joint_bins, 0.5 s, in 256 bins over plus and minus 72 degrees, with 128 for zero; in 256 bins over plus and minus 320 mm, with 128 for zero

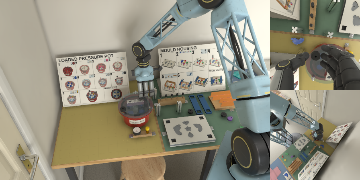R joints 48 43 27 101 -28 42 -138, 654 -317 142, -1 0 -100, -67 75 0, 37, tips 0 -31 176, 30 28 178, 0 29 178, -30 29 178. Torso joints 559. Camera 137 536 974, 43 -64 -64, -85 -53 -4

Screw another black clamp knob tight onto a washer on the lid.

126 127 125 128 131 127 139 42 128 131 128 128 125 128 128 127 128 128 125 128 128
